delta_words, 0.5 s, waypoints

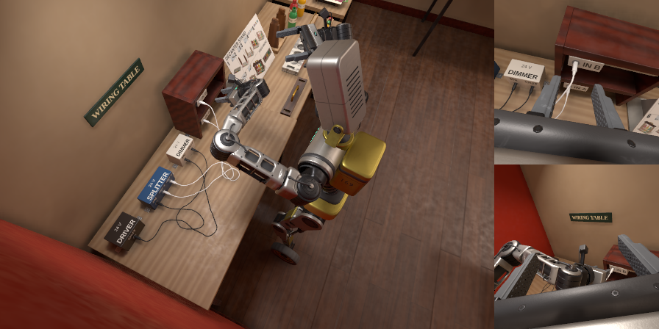R 134 641 803, -98 7 -21, -21 -2 98, 110. L -101 897 808, -75 57 34, 42 0 91, 44. Base. Camera 1239, 1 88 47, 100 -1 0

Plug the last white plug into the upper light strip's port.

R right 0 L right 1 up 1 near 1 tipaway 0 B500500500
